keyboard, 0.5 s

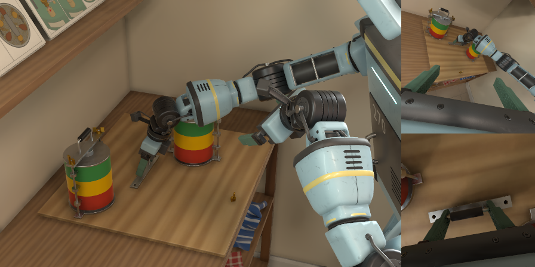R -166 1035 1497, -33 94 12, 31 -1 95, 73. L 131 636 1079, -37 55 75, 68 -38 62, 110. Base. Camera 1074, 0 53 85, 100 0 0

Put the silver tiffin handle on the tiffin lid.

R> a4 r34 s5 q5 x10
